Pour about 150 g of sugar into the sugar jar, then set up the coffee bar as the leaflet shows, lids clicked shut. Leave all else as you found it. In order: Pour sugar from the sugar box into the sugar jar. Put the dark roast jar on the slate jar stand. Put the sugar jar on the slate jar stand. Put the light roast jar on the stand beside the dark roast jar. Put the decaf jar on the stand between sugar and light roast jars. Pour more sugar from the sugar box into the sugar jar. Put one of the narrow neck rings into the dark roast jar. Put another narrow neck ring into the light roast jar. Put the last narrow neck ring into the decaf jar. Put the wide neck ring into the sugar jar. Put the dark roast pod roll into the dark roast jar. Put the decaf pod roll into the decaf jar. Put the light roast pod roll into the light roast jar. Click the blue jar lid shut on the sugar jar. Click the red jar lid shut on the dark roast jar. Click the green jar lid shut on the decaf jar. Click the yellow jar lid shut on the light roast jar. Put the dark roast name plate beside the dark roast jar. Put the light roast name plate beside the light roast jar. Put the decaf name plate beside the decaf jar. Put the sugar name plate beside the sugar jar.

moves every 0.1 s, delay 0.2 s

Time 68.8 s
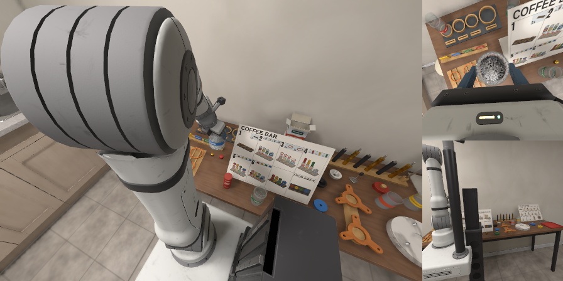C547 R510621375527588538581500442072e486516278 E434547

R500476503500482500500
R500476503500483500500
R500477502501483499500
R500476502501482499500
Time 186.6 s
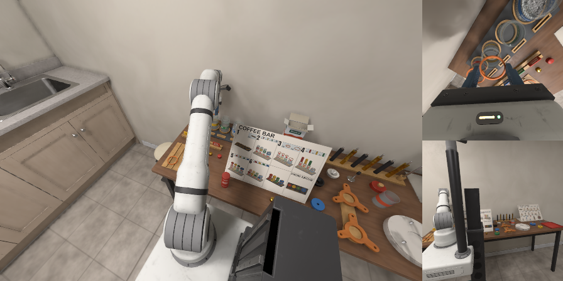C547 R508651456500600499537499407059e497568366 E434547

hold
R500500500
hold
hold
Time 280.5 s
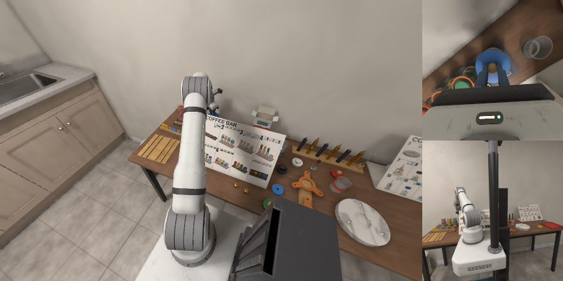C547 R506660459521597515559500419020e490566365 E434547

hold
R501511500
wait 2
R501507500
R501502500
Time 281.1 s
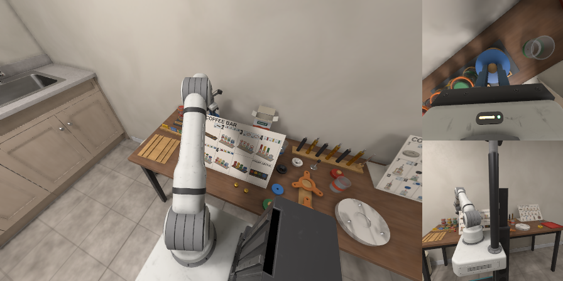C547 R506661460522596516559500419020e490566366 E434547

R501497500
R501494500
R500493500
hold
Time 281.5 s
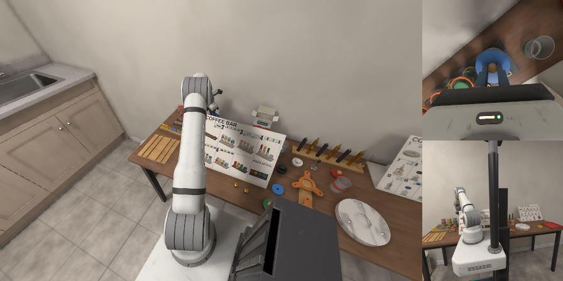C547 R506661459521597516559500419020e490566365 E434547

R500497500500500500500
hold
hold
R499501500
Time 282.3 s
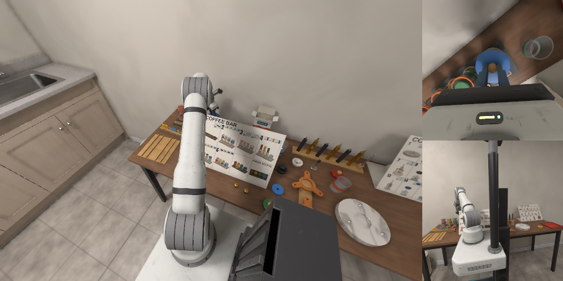C547 R506660459521597515559500419020e490566366 E434547

hold
R500500500
hold
hold
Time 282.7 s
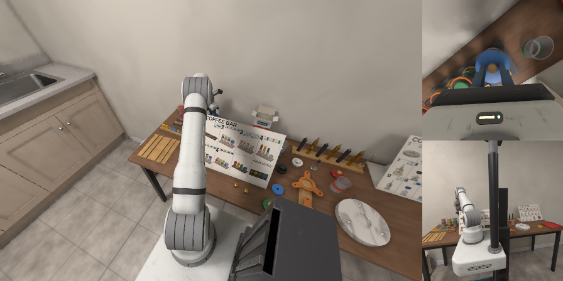C547 R506661459521597515559500419032e490566366 E434547

hold
R500487500
R500472500
R500457500
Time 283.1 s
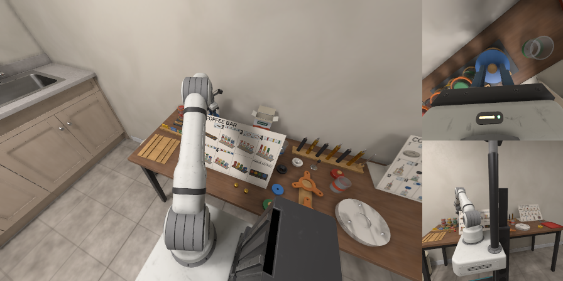C547 R506661459521597515559500419032e490566366 E434547

R502450499
R508447496
R517449491
R529459484501500499500
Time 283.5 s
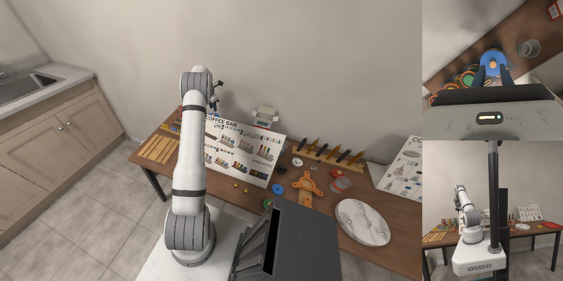C547 R507644459521597515559500419032e490560361 E434547

R539472477501501499506
R545485473501501499500
R548495472501500498500
R549501472
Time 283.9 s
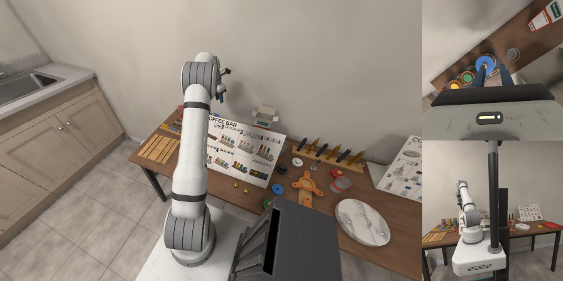C547 R516628453522596516559500419032e495549353 E434547

R549503471500500499500
R549503471500501498500
R549503471501501498500
R549503471
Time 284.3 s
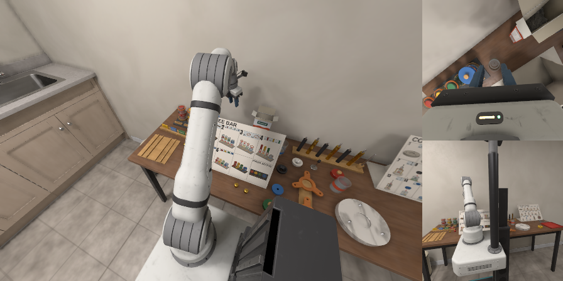C547 R539626440523596517559500419038e503542344 E434547

R550503471501500499500
R549502472501501498500
R548502471
R549503471501500498500
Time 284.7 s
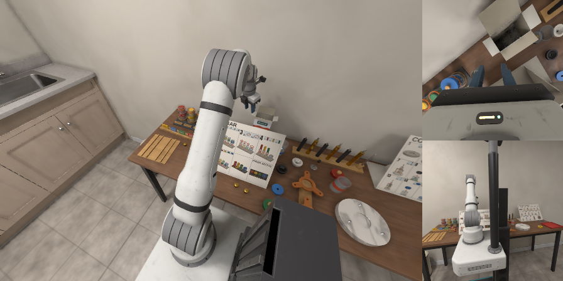C547 R560628427525595519558501419038e511539337 E434547

R550504471501500498500
R549503472
R548503471500501498500
R549503471501501498500
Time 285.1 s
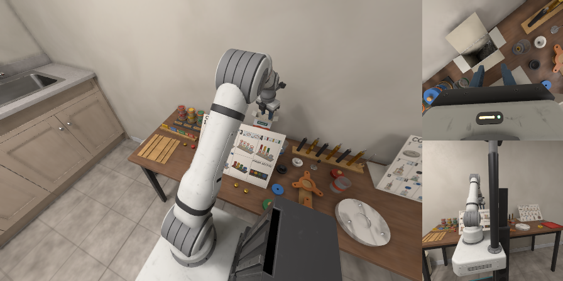C547 R579629416527594520558500418038e519538331 E434547

R549503471
R549503471501500498500
R549503472
R549503471501501498500
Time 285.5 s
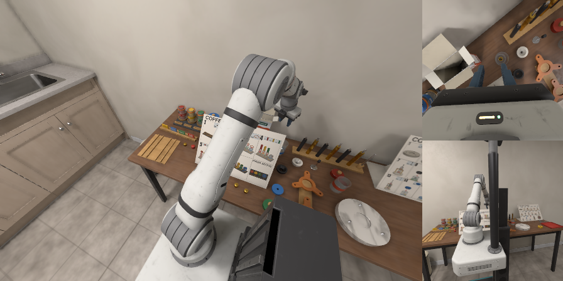C547 R602630402529593521557500418038e529539327 E434547

R549503471
R549503471501501498500
R549503471
R549503471501500498500
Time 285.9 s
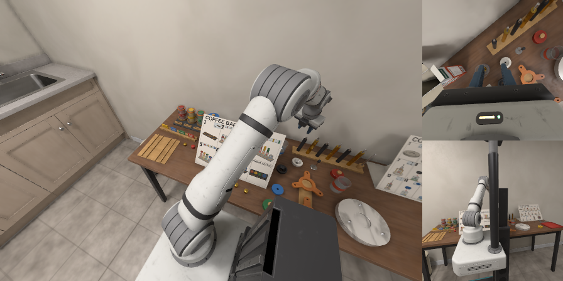C547 R621632391531593522557500418038e539543322 E434547

R549503471
R549503471501501498500
R548504472
R548505472501500498500
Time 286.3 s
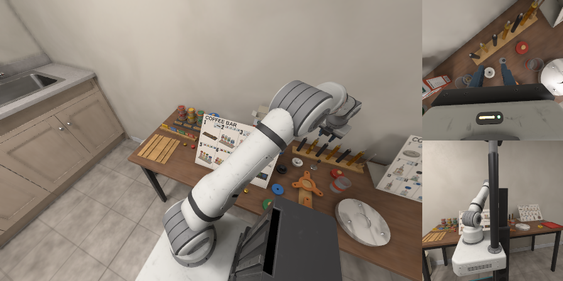C547 R645633377533592523557501418038e551550318 E434547

R547509472501500498500
R544520474
R538531478500501498500
R527543484
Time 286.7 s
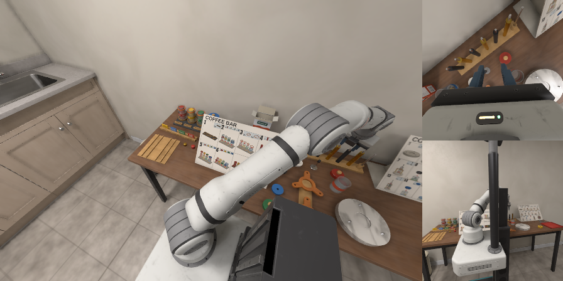C547 R665636365534591524556501417038e563562314 E434547

R516549490
R508549495
R503544498
R500534500
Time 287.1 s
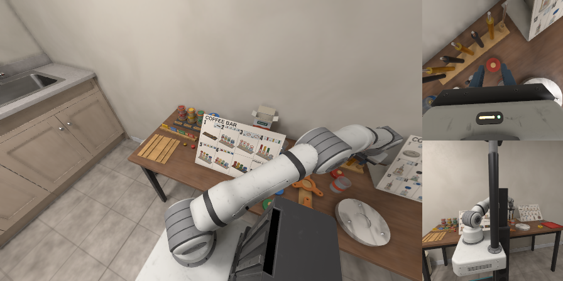C547 R678653358536590524556500417038e573578312 E434547

R499523500
R499512500
hold
hold
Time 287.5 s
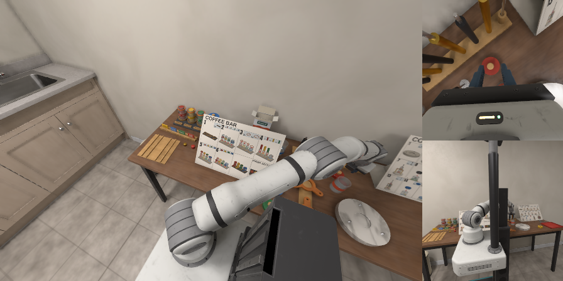C547 R679668357536590524556500417038e575586312 E434547

hold
hold
R499509504
R499520507
R500525507
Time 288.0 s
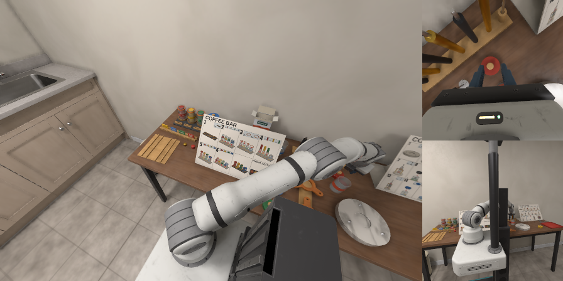C547 R679669357536590524556500417038e576586312 E434547

R500522504
R499520501
R500517500
R500510500
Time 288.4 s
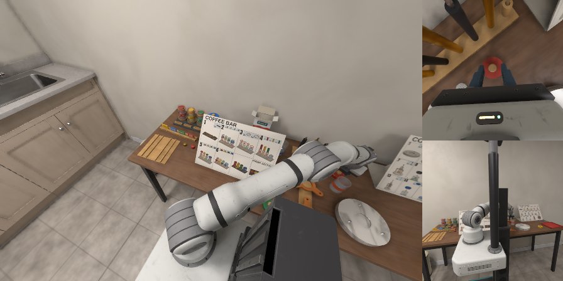C547 R679678360536590524556500417038e577592314 E434547

hold
hold
R500499500500500500462
hold
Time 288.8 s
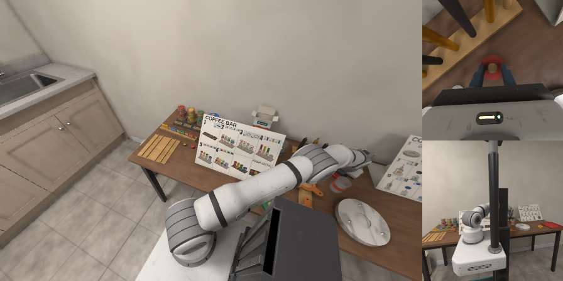C547 R679683360536590524556500417038e577595314 E434547

hold
R500500500
hold
hold
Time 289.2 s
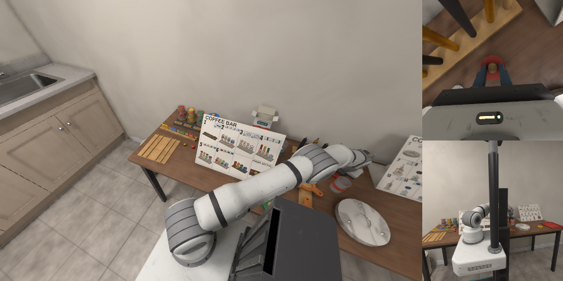C547 R679683360536590524556500417023e577595314 E434547

hold
hold
R500487500
R500473500
R500457500
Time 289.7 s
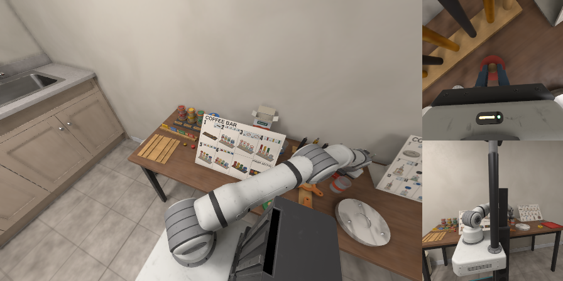C547 R679683360536590524556500417020e577595314 E434547

R499450500
R500444501
R498445502
R487451505500498500500
